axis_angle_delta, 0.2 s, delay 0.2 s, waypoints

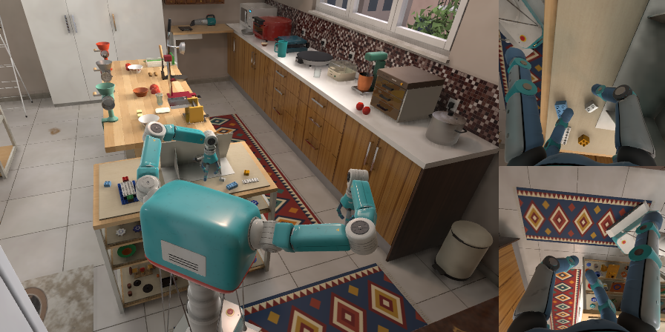R 360 -513 229, 1 0 -100, -7 100 0, 18, tips 0 -16 123, 95 0 110, 0 16 123, -96 0 108. L 526 250 127, 0 2 -100, -21 98 2, 43, tips 0 28 123, 93 0 112, 0 -28 123, -96 0 109. Base. Camera -796 -519 1202, 77 31 -56, 40 -92 4

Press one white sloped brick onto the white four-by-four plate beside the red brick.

right position: -0.1 0.0 0.0; rotation: -0.29 -0.90 0.32 0.1; gripper: 2.0; thumb: 0.0 -0.1 -0.1; index: 0.2 0.0 -0.2; middle: 0.0 -0.1 -0.1; ring: 0.0 0.0 0.0
left position: 8.4 -1.8 -0.9; rotation: 0.12 -0.53 -0.84 0.5; gripper: 4.3; thumb: 0.0 0.0 0.0; index: 0.3 0.0 -0.3; middle: 0.0 0.0 0.0; ring: 0.0 0.0 -0.1
base: -0.1 0.0 0.0
